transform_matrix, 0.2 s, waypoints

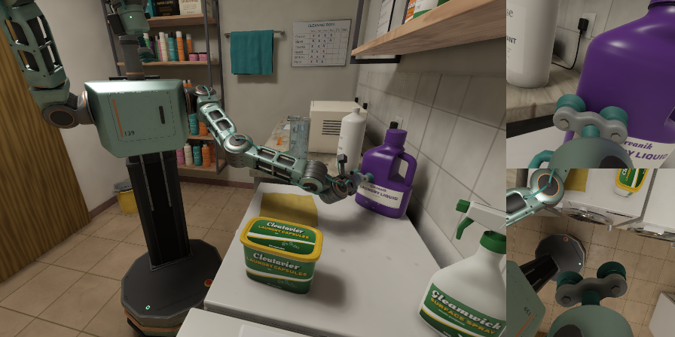R 448 27 489, 6 19 -98, 97 -24 1, 40. L 598 653 123, -22 97 -2, 97 22 2, 0. Camera 1077 -18 466, -82 41 -40, 45 89 -1
right matrix: 0.230 0.971 0.062 0.448 0.952 -0.237 0.192 0.027 0.201 0.015 -0.979 0.489; gripper: 0.040
left matrix: -0.022 0.975 -0.222 0.598 0.014 0.222 0.975 0.653 1.000 0.018 -0.018 0.123; gripper: 0.000

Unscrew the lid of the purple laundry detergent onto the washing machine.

right matrix: 0.230 0.971 0.063 0.447 0.952 -0.238 0.192 0.027 0.201 0.016 -0.979 0.489
left matrix: -0.029 0.968 -0.250 0.596 0.009 0.250 0.968 0.652 1.000 0.026 -0.016 0.125
